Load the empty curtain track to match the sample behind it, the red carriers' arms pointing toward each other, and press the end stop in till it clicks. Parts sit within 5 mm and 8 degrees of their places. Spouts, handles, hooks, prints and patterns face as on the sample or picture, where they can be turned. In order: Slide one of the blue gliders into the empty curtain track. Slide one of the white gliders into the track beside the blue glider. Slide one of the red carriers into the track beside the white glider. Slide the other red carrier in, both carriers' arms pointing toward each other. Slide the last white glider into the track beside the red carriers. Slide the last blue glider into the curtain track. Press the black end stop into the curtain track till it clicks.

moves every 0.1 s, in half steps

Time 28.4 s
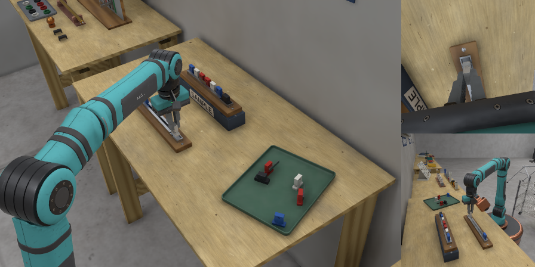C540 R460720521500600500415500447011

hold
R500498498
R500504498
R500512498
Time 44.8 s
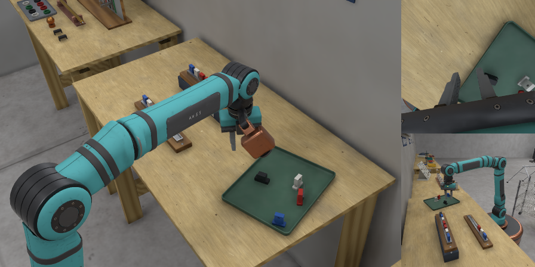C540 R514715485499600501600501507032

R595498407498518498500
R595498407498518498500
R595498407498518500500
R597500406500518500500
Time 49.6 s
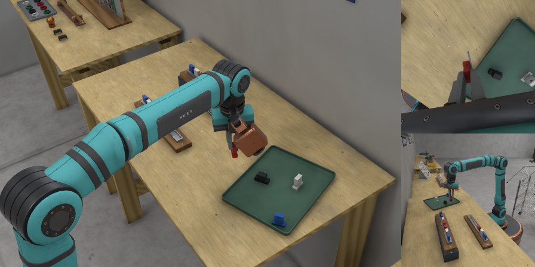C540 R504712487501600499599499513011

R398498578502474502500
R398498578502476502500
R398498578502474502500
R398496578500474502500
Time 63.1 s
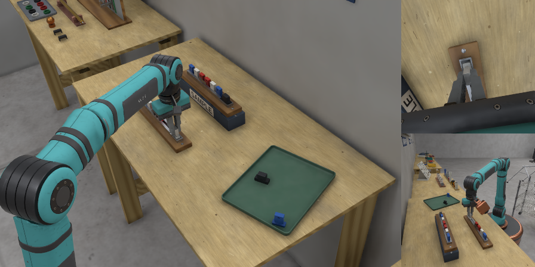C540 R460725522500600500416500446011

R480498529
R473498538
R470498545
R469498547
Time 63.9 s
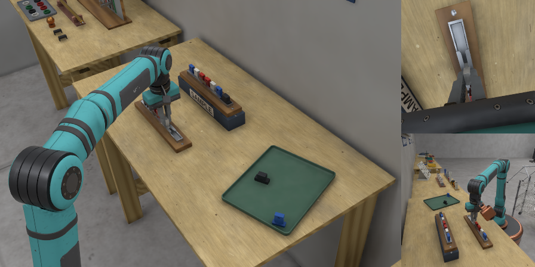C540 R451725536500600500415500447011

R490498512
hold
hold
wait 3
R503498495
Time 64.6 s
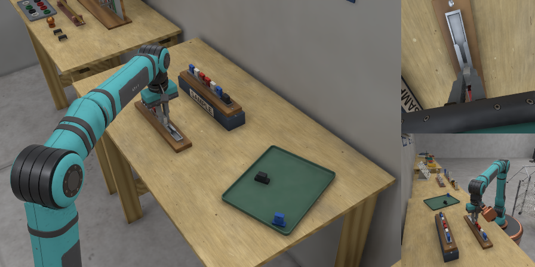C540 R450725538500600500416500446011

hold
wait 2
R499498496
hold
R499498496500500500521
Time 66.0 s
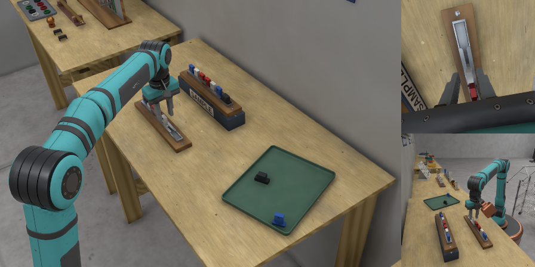C540 R453719535500600500418500443032

R564446416500486500500
R576460400500486500500
R581478393500484500500
R581486391500484500500
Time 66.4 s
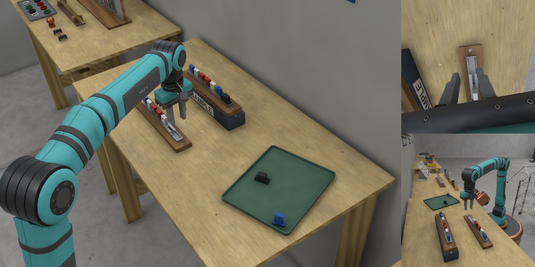C540 R466713518500600500423500436032

R583494392500484500500
R583496392500486500500
R583498392500486498500
R583498390498486498500
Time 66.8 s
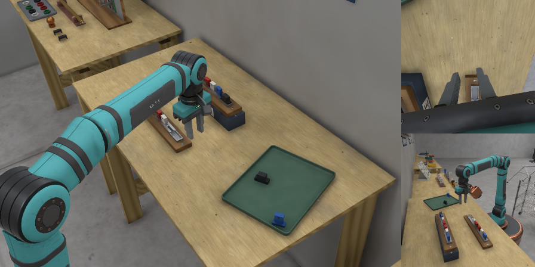C540 R480712500500600501429500429032

R583498390498486498500
R583498390498486500500
R583498390500484500500
R583498390500484498500
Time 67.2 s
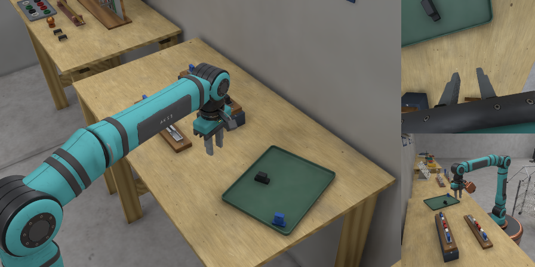C540 R494713481499600501436500423032

R583498392500484498500
R583496392498486498500
R583498392498486500500
R583498392498486498500
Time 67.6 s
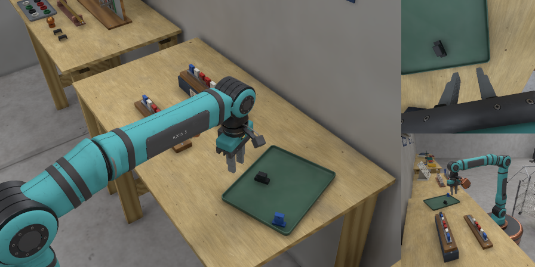C540 R509712463499600501443500418032

R583498390500486498500
R583498390500486498500
R583502392498484498500
R582510397498484498500
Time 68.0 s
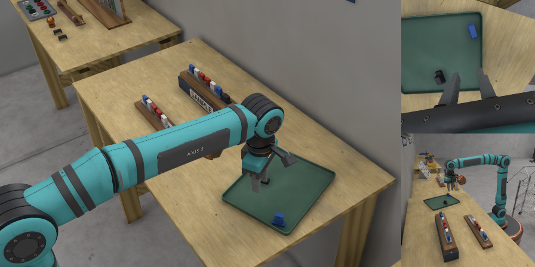C540 R523713445500600501451501413032

R571526408498484498500
R557540425498486500500
R535546452498488500500
R518540475498492498500
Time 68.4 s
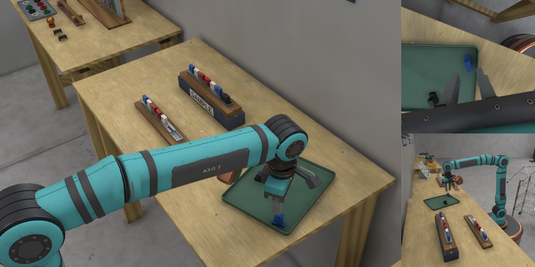C540 R533720433499600500459500409032

R503524491
R500510498500498498500
R498500500
hold
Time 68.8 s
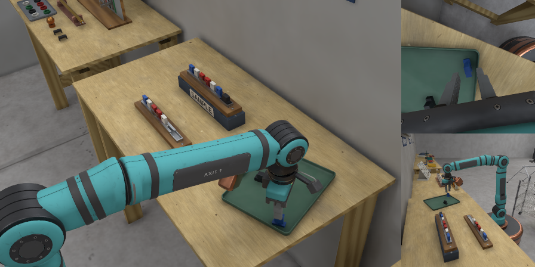C540 R533722432500600500460500408032

hold
hold
hold
R496496501
R494496503
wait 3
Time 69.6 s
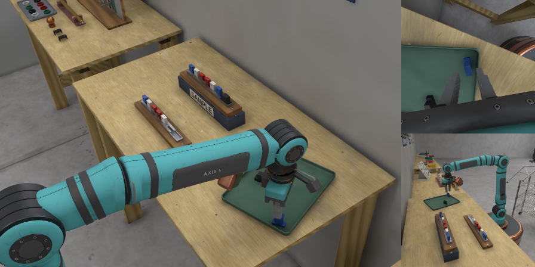C540 R533722433500600500460500408032

R498516498
R498534498
R498544500
R498536500
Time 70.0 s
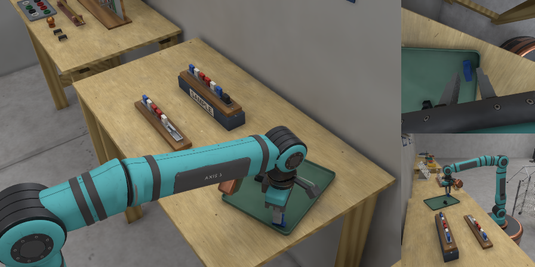C540 R533727433500600500460500408032

R498520500
hold
hold
R498498500500500500468
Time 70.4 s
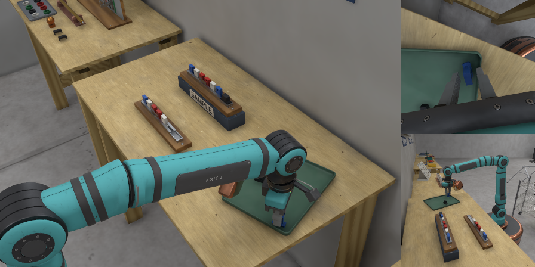C540 R533729433500600500460500408032

hold
hold
hold
R496494499
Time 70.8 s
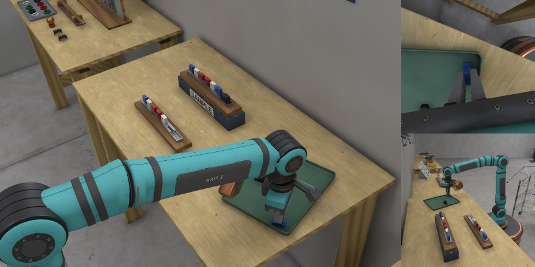C540 R533730433500600500460500408011

R496478501
R493460505
R476444528500502500500
R453440554500506500500
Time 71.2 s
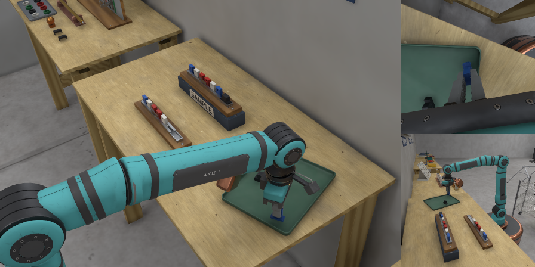C540 R531723435500600500459500409011

R431448581500512500500
R419464595500516500500
R415480604502520500500
R413490606502520500500
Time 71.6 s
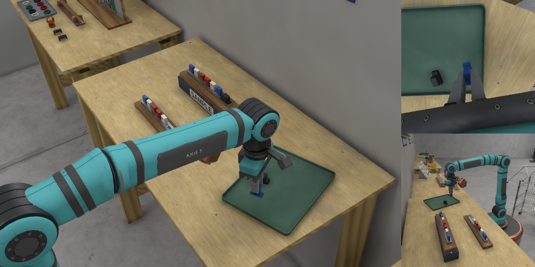C540 R518717451500600499450500413011

R411496606502520500500
R411498606500518502500
R411498606500520502500
R413498606502520502500
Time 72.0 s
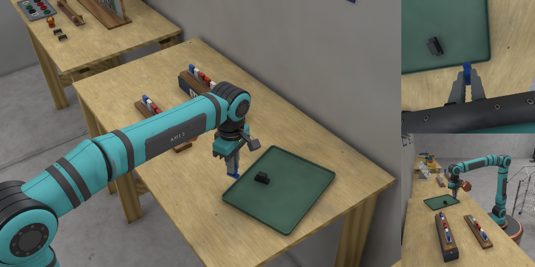C540 R503717469500600499441499420011

R413498606502520500500
R413500606502520500500
R413500606502520502500
R413500604502520502500
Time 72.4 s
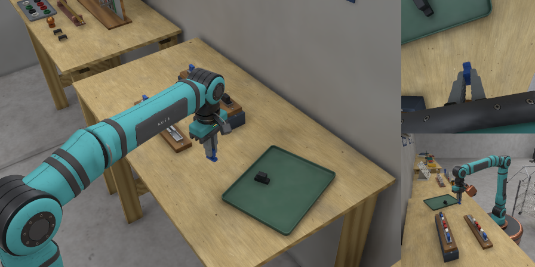C540 R488717488500600499431500427011

R413498604502518502500
R411498606500518500500
R413500606500520500500
R415500606502520500500
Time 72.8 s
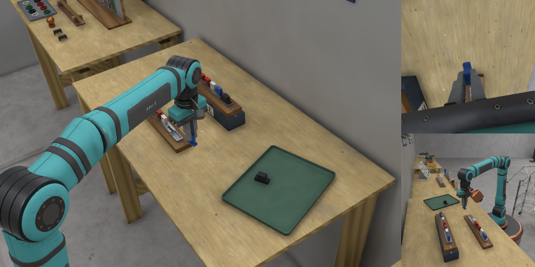C540 R473717506501600499423500436011

R421504595502520502500
R432508583502518502500
R448514560502516502500
R467516539502512500500
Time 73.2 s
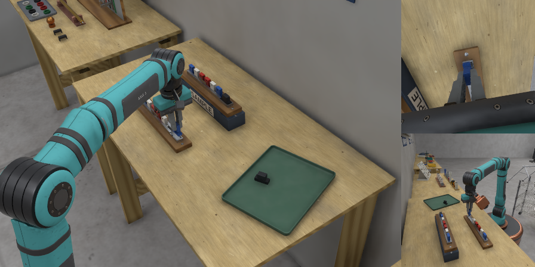C540 R462719519500600500417500444011

R484510517502508500500
R495504505
hold
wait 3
R503498495
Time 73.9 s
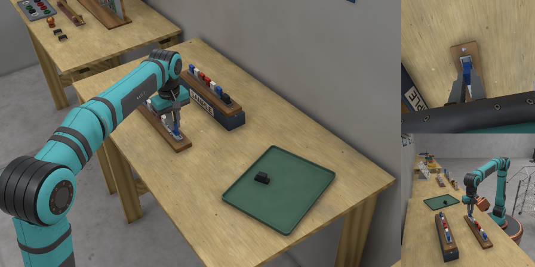C540 R460720521500600500416500446011

hold
hold
hold
hold
R499506496
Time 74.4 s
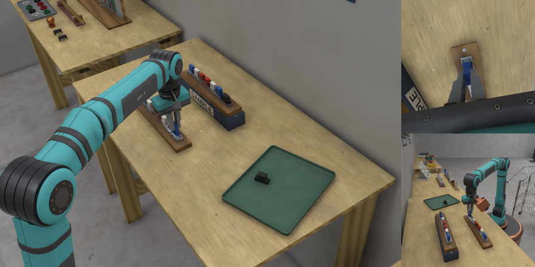C540 R461720521500600500416500446011

R499514496
R499520496
R502518498
R500514498
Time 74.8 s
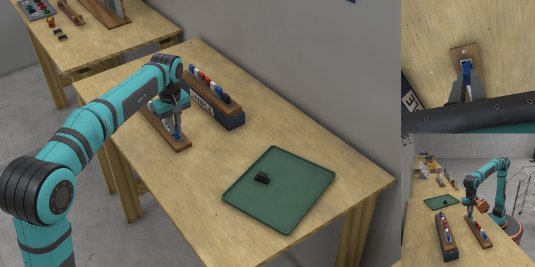C540 R461724521500600500416500446011

R498508500
R495502507
R490498514
R487498520
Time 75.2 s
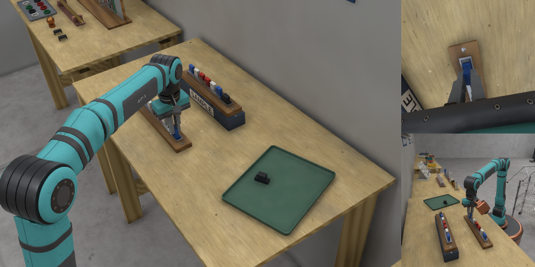C540 R460725523500600500416500447011

R482498525
R482496527
R480496529
R483496525
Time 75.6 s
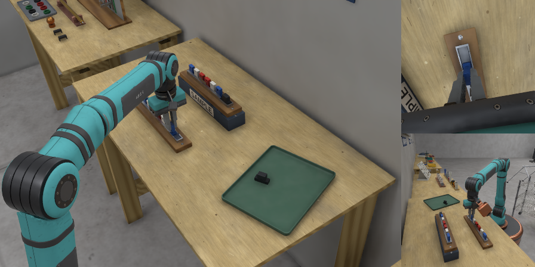C540 R457725528500600500416500446011

R487498518
R493498509
R496496503
hold
hold
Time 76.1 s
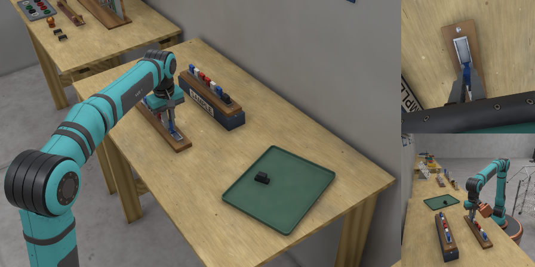C540 R455725530500600500416500447011

R500496498500500500521
hold
hold
hold
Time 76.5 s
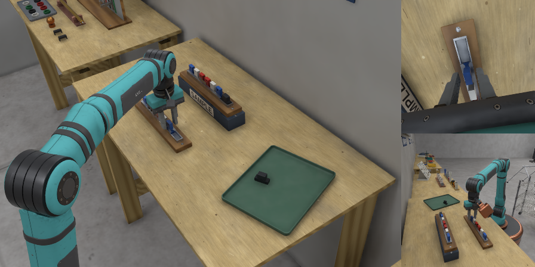C540 R455725530500600500415500447032

R501494496
R503480495
R509462491
R530446473500496500500
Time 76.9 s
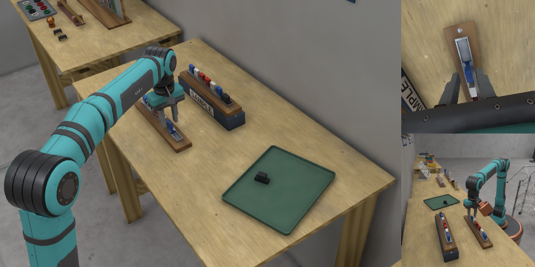C540 R456721529500600500416500446032

R555442451500492500500
R582456429500488500500
R596476415500484500500
R606494409500482500500
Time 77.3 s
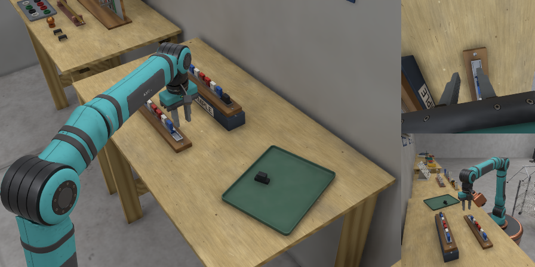C540 R470715518500600500420500440032

R609498407500480500500
R609498407500480500500
R609498407498480500500
R607496407498480498500
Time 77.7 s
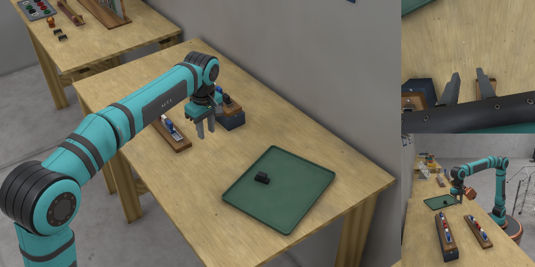C540 R489715502499600500428500431032

R607498407498480498500
R609498407500480498500
R609500407500480500500
R610500409500480500500
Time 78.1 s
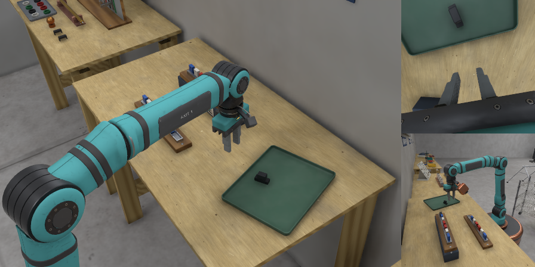C540 R508715487499600501437500422032

R606506411498480498500
R595516419498480498500
R579526432498480498500
R552532454500484498500
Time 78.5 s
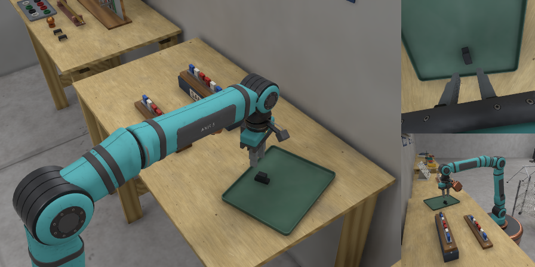C540 R524718474499600500447500415032

R527532476500488498500
R509522491500492498500
hold
hold
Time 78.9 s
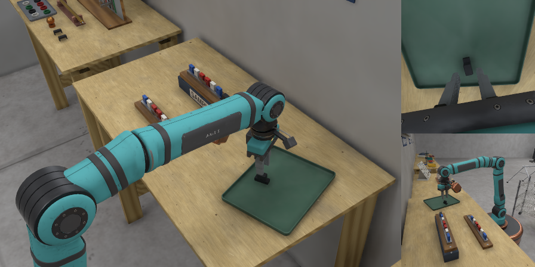C540 R526722471500600500451500413032

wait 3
R496498501
R496498503
hold
hold
